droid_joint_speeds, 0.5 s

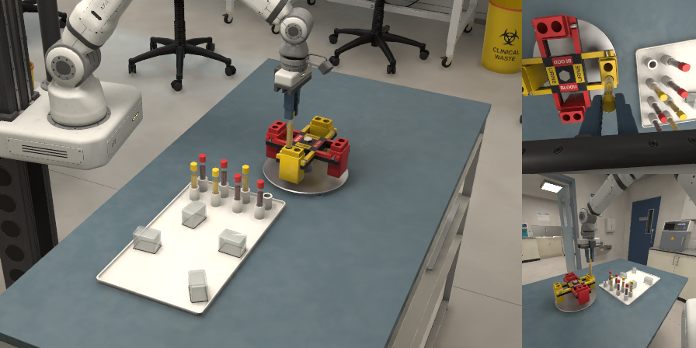R joints 0 31 92 0 57 16, 629 -1 222, 0 0 -100, -27 -96 0, 16. Torso joints 570. Base. Camera 920 -1674 1093, -18 83 -53, 97 23 3

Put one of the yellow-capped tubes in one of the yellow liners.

[0.01, 0.15, 0.13, 0.03, -0.29, -0.03, 0.89, 0.000, 0.000, 0.000, 0.000]
